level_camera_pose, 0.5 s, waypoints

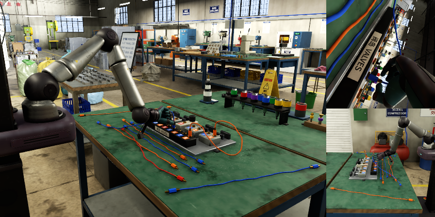R 57 425 1259, 91 34 24, -26 0 97, 9, tips 18 29 106, 18 64 108, 7 43 75, -10 40 66, -21 39 60. Base. Camera 510, 0 27 96, 100 0 0
R514606565591534524474500597009t500500500i500500500m500500500r500500500l500500500 B500500500

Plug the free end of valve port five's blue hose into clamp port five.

R494595563589542518480500598009l500500499
